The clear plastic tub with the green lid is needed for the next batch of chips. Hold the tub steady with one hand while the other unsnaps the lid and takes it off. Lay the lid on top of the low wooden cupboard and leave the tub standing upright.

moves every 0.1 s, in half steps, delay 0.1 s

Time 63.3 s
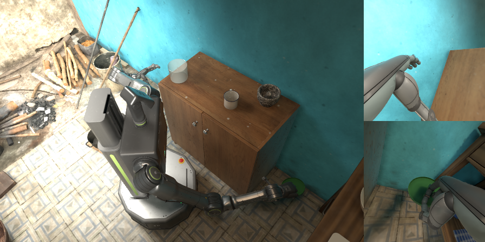C553 R616894393511599505592488537000t521546628i525561630m508554575r488552566l474550560e505855366 L406866636587532463451552429114t518537633i525354633m505354633r485352630l465357606e352805584

R500440500e502444500 L500440498e500444502
R500430500e504442499 L500432498e498434502
R500432500e504444499 L500432498e498434502
R500438498e502446500 L498438498e500440502
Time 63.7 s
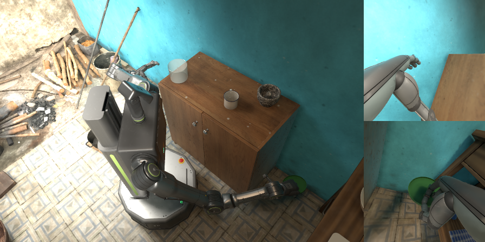C553 R616884394511599505592488537000t521546628i525561630m508554575r488552566l474550560e505845366 L406856636587532463451552429114t518537633i525354633m505354633r485352630l465357606e351794584

R498444498e500448500 L498442500e500448502
R498448498e500448500 L500448500e502454500
R498446498e500446500 L500446500e502452500
R500446498e500444500 L500444498e502450500
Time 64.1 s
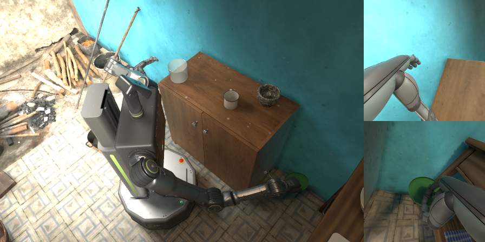C553 R616874393511599505592488537000t521546628i525561630m508554575r488552566l474550560e505836366 L406846636587532463451552429114t518537633i525354633m505354633r485352630l465357606e351785584

R500442500e500444500 L498442498e500446500
R500444498e500446502 L498444498e500448500
R498446498e500448500 L500446498e502450500
R498446498e500446500 L500444498e502448500
